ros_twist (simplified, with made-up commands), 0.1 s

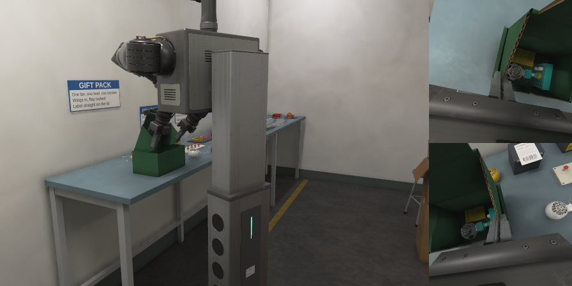R 507 -173 159, 63 23 -74, 32 -95 -2, 3. L 431 20 157, 38 15 -91, 39 -92 1, 3. Base. Camera -870 781 457, 74 -65 -20, -66 -75 0

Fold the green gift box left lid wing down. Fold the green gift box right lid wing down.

right_twist: {linear: {x: 0.000, y: 0.000, z: 0.000}, angular: {x: 0.00, y: 0.00, z: 0.00}}
right_gripper: {position: 0.004}
left_twist: {linear: {x: 0.000, y: 0.000, z: 0.000}, angular: {x: 0.00, y: 0.00, z: 0.00}}
left_gripper: {position: 0.004}
cmd_vel: {linear: {x: 0.000, y: 0.000}, angular: {z: 0.00}}
